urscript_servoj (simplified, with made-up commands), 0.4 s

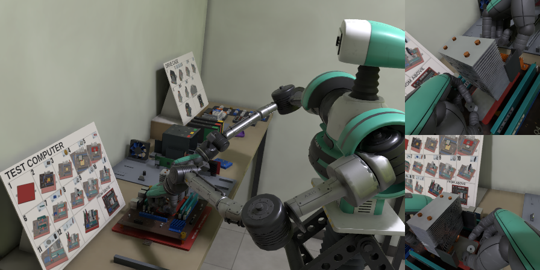R joints 47 71 -74 109 44 -17 80, 489 -196 895, 11 64 -76, 99 -14 2, 11, tips 15 29 124, 15 65 126, 7 44 74, -10 41 66, -22 40 59. L joints 58 16 -74 77 53 -48 19, 517 -95 863, -7 -12 -99, -73 68 -3, 6, tips 18 -32 106, 18 -63 109, 7 -43 65, -9 -40 58, -22 -40 53. Torso joints 320. Base. Camera 434 1057 1565, -1 -94 -35, -99 -3 10
right: servoj([0.8227, 1.2470, -1.2913, 1.9027, 0.7725, -0.2943, 1.3984])
right: rq_move(227)
right: set_thumb([0.015, 0.029, 0.124])
right: set_index([0.015, 0.065, 0.126])
right: set_middle([0.007, 0.044, 0.074])
right: set_ring([-0.010, 0.041, 0.066])
right: set_little([-0.022, 0.040, 0.059])
left: servoj([1.0175, 0.2715, -1.2948, 1.3381, 0.9192, -0.8348, 0.3253])
left: rq_move(239)
left: set_thumb([0.018, -0.032, 0.106])
left: set_index([0.018, -0.063, 0.109])
left: set_middle([0.007, -0.043, 0.065])
left: set_ring([-0.009, -0.040, 0.058])
left: set_little([-0.022, -0.040, 0.053])
set_torso([0.320])
set_base([0.000, 0.000, 0.0000])

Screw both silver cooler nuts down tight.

right: set_thumb([0.015, 0.028, 0.124])
right: set_index([0.015, 0.065, 0.125])
right: set_ring([-0.010, 0.040, 0.065])
right: set_little([-0.022, 0.040, 0.058])
left: rq_move(255)
left: set_thumb([0.018, -0.041, 0.103])
left: set_index([0.019, -0.052, 0.104])
left: set_middle([0.007, -0.044, 0.073])
left: set_ring([-0.010, -0.040, 0.066])
left: set_little([-0.021, -0.039, 0.059])
set_base([0.000, 0.000, -0.0002])
